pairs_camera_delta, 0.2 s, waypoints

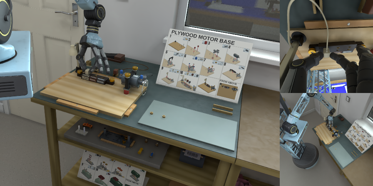R -262 -128 1346, -13 99 6, 92 15 -37, 18, tips 0 -21 175, 30 99 175, 0 21 178, -30 95 177. Base. Camera 615, 8 -87 -48

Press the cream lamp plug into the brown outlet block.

position x=+0 y=+0 z=+0 grip=+3 thumb thumb_x=+0 thumb_y=-2 thumb_z=-1 index index_x=+0 index_y=+0 index_z=+0 middle middle_x=+0 middle_y=+1 middle_z=-1 ring ring_x=+0 ring_y=+0 ring_z=+0 | base forward=+0 left=+0 turn_left=+0.0
